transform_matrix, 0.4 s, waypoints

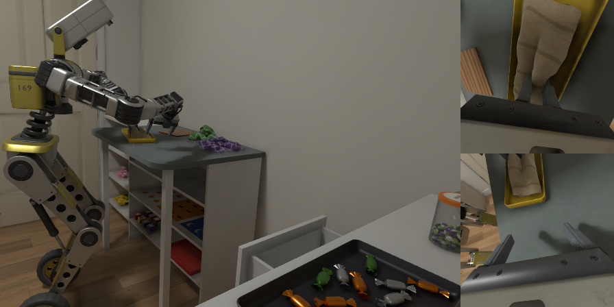R 444 -1 878, -24 59 -77, 96 24 -12, 100. L 345 255 840, 42 6 -91, -90 -12 -42, 20. Base. Camera 287 -1490 1142, 32 92 -23, 95 -31 7
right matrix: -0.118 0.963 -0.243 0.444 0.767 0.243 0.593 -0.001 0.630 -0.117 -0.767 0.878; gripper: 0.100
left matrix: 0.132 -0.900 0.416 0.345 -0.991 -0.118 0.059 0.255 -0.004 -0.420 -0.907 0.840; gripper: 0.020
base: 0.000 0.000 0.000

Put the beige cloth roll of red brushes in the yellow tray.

right matrix: -0.118 0.963 -0.243 0.444 0.767 0.243 0.593 -0.001 0.631 -0.117 -0.767 0.878
left matrix: 0.132 -0.907 0.400 0.343 -0.991 -0.121 0.053 0.254 0.000 -0.403 -0.915 0.838; gripper: 0.010
